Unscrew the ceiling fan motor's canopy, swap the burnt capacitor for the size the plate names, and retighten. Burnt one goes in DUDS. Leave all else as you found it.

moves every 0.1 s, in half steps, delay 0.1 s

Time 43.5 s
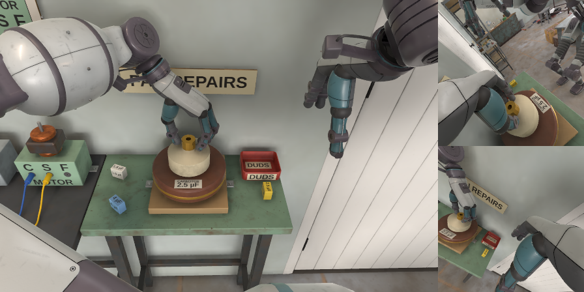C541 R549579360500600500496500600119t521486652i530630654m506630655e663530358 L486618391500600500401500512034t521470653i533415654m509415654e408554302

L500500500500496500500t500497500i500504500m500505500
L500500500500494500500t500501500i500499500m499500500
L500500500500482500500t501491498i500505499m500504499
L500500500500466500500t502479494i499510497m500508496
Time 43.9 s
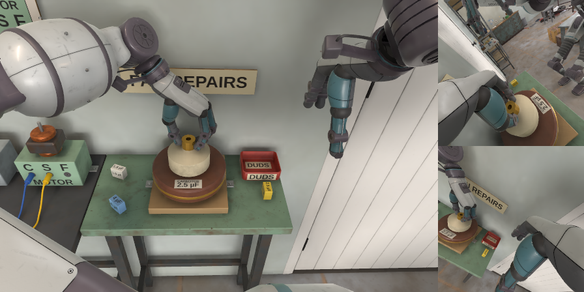C541 R549579360500600500496500600119t521486652i530630654m506630655e663530358 L486618391500600500400500509028t521467653i533418655m509420654e407555301

L500500497500444500500t503471491i498514496m500512495
L501500499503424500500
L501498499503420500500t505472491i498515496m499511496
L501498499501426499500t506472491
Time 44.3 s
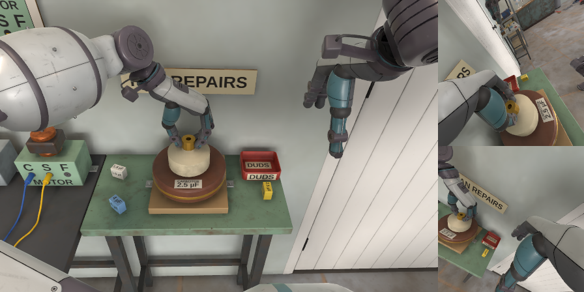C541 R549579360500600500496500600119t521486652i530630654m506630655e663530358 L486618391499600499408499462022t519464652i534420654m509422653e402556288

L503498500501430499500
L503498500503432500500t506473491i498513496m499510496
L503498500503434500500t506474491m499509496e495500477
L503498500503434500500t506475492i498512496m500508497
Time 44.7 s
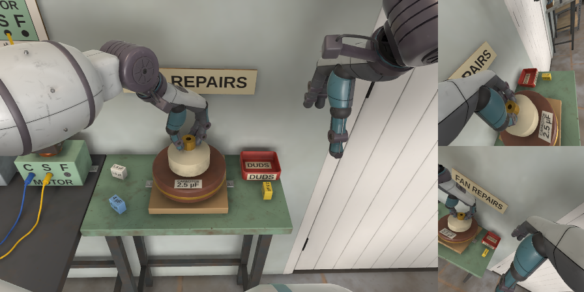C541 R549579360500600500496500600119t521486652i530630654m506630655e663530358 L486618391500600499439499421022t519464653i534421654m508423653e401556281

L504498501503434500500t506477493i498511497m500507497
L504498501501432501500
L504498501501430501500t507477493e515470527
L503498503501426501500
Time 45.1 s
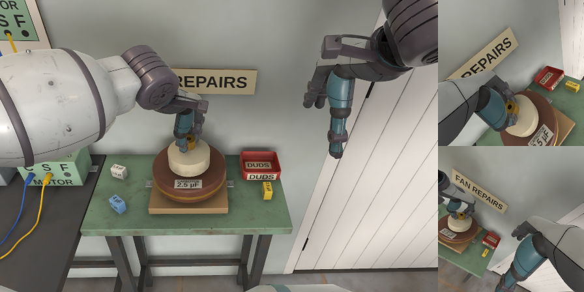C541 R549579359500600500496500600119t521486652i530630654m506630655e663530358 L486618391501600499479499402022t519464653i534421654m509423653e402553281

L504498504501422501500t507478494
L506498503500418503500e549424570
L504496504500410503500m500506498
L506496506500404503500
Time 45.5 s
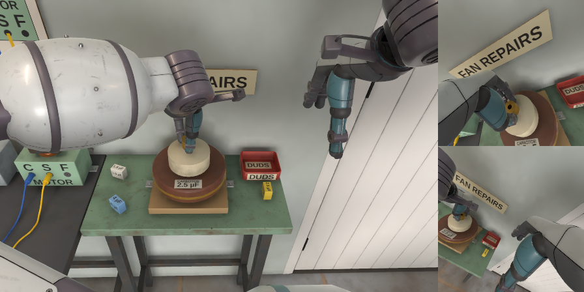C541 R549579359501600500497500600119t521486652i530630654m506630655e663530358 L485618390502600499544499410022t519464653i533421654m509423653e411538295

L506494506501398504500
L504492507500394503500e592434600
L504492507500394503500t508479494i499510497e589452594
L501490507500394503500t508480494e581466583
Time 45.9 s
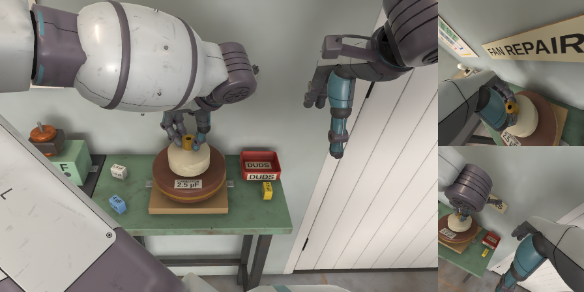C541 R549579359501600500497500600119t521486652i530630654m506630655e663530358 L486618390502600500594499466022t519464653i533421655m509422654e429524315

L501490507499422504500t504481495i499509497e559478557
L501490507497464503500m500506497e529490527
Le510498510
L500498497t502480494i498511497m500507497
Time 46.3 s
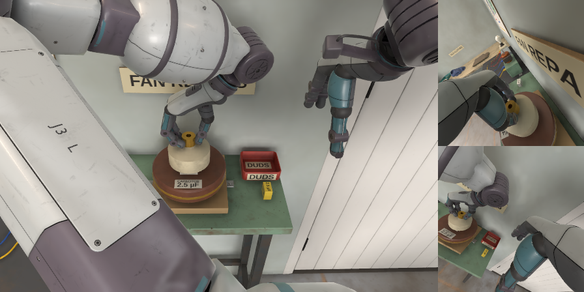C541 R550580360500600500497500600119t521486652i530630654m506630655e663530358 L486617391500600500599500510022t521464653i534419655m509423654e436522322

hold
Lt502479494i498512497m499508497
L501496501
L500486500i498512496
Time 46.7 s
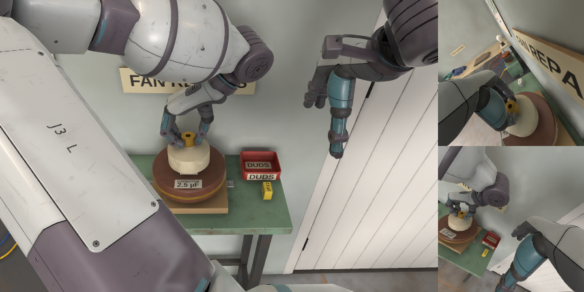C541 R549579360500600500496500600119t521486652i530630654m506630655e663530358 L486616391500600500599500511022t520463653i534419655m509422654e436522322

L500470500
L500448500500502500500
L499428499500508500500
L489418494500524500500e475484449
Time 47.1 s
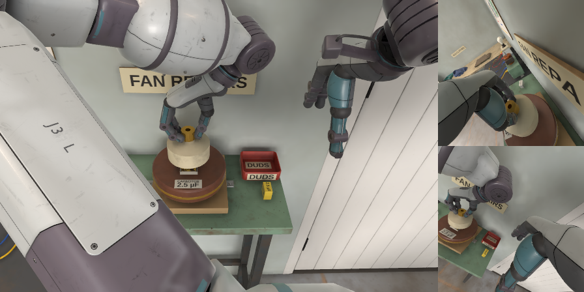C541 R549579360500600500496500600119t521486652i530630654m506630655e663530358 L486608391500600500600500509022t520463653i534419654m508422654e436517318

L473420490500542500500t503478493i498513496m500509496e451500430
L446450480500556500500e423528410
L425480472500562500500e402558394
L418498471500562500500
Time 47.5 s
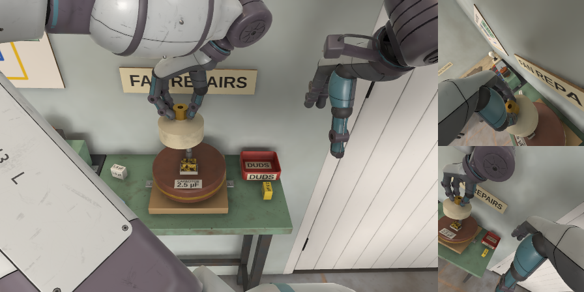C541 R550579360500600500496500600119t521486652i530630654m506630655e663530358 L478594388500600500597500475022t520463653i534419654m509422653e421523299

L421502471500560500500t503477492
L428504472500558500500
L430504474500556500500i498514496
L430502474500556500500
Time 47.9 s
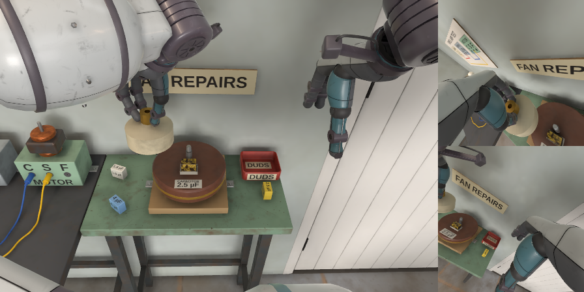C541 R549579360500600500496500600119t521486652i530630654m506630655e663530358 L461595382500600500576500435022t520463652i534419654m509422653e402547276

L430502474500554500500
L430504474500552500500
L425504472500550500500
L423502472500542500500
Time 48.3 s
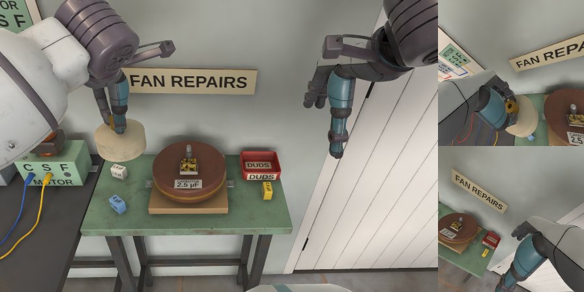C541 R549579360500600500496500600119t521486652i530630654m506630655e663530358 L448595377500600500548500412022t520463652i534419655m509422653e396572263

L438502477500526500500
L458500485499512501500
L482500493t502476492m500510496
hold
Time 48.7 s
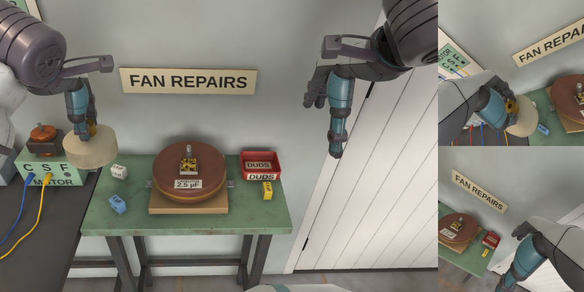C541 R549579360500600500496500600119t521486652i530630654m506630655e663530358 L433595372500600501528501404022t520463652i534419655m509422653e395596256

hold
L500498500
hold
hold
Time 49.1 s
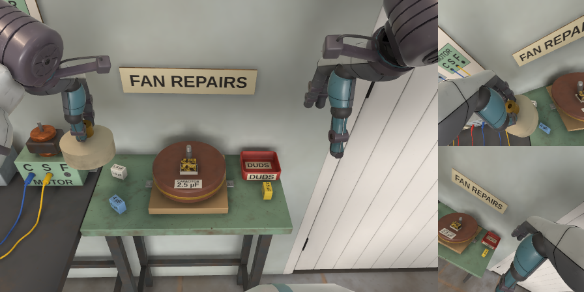C541 R549579360500600500497500600119t521486652i530630654m506630655e663530358 L434595372499600500528500404022t520463652i534419655m509422653e395595256

L500498500t502477493
hold
hold
hold
Ri499500500m500498500
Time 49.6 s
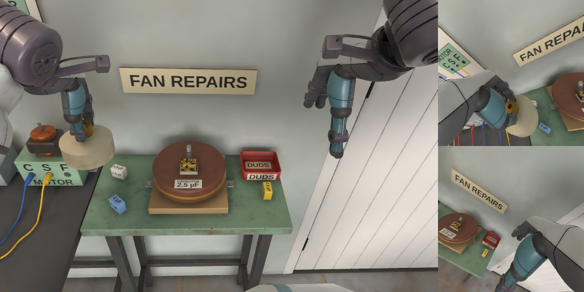C541 R549579360500600500496500600119t521486652i530630654m506630655e663530358 L433595372499600500528500404022t519463652i534420654m509422653e395595256

Ri497500500m500476498
Ri494500500m501446482
Ri493500499m502435454
Rm502454449
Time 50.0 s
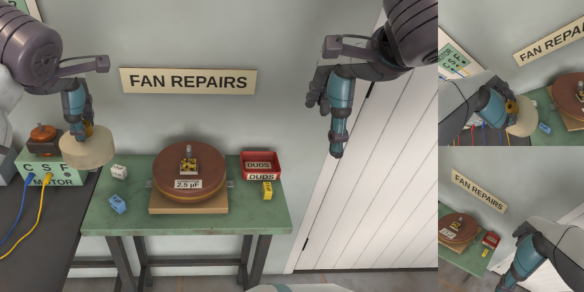C541 R549579360500600500496500600094t521486652i524628654m507573633e663530358 L433595372499600500528500404022t519463652i534420654m509422653e395595256

Rm502481465
hold
Rm500498492
Ri499499500m500500494
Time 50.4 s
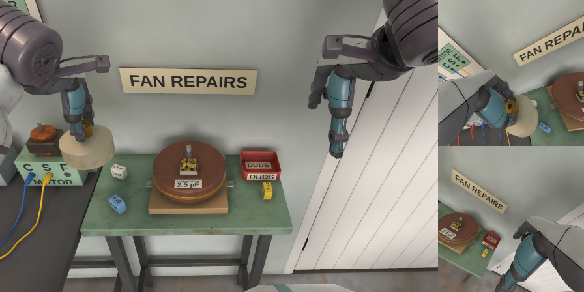C541 R549579360500600500496500600083t521486652i522626654m508555598e663530358 L433595372499600500528500404022t519463652i534420654m509422653e395595256

R489506506500498500500t500503501i500496501m500500496 Lt503478493i498513496m499509496
R472514511500496500500t500507501i500494500
R446524519500482500500t500510501i500493499
R423532530500464500500t500510501i500493499
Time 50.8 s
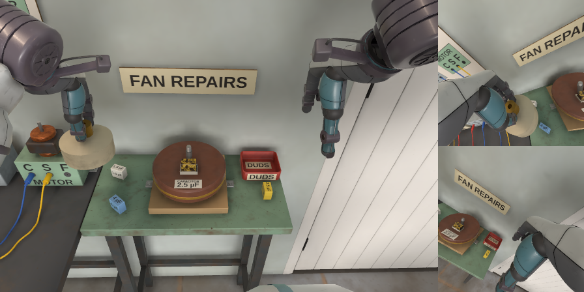C541 R543582362501600500490500600071t522494653i522616655m508554593e659533361 L434595372499600500528500404022t519463652i534420654m509422653e395595256

R412540536500448500500t500510500i500492499e467550535 L500500500
R410542537501434501500t500510500i500491500e477562534 Le499496496
R410540537500428503500t500510500i500490500e481574535
R410540537500426503500t500510500i500494500e476580535
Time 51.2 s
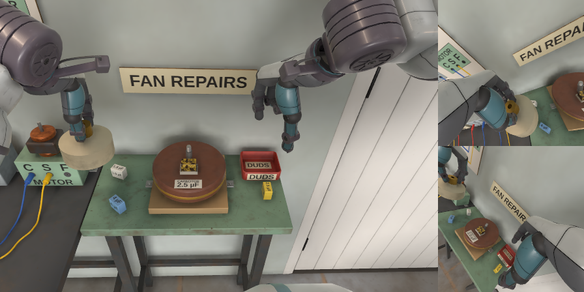C541 R524591369502600500447501585053t522506653i522605655m508554593e651545369 L434595372499600500528500404022t519463652i534420654m509422653e395594256

R409540536501424504500t500510500i500495500e470580532
R408542537500426506500t500499500i500499500e463582531 L497500500500500497500
R408540537499426504500t500507499i501488499m500500498e447580529
R408542537500426503500t499500500i500498500m501500500e433578526
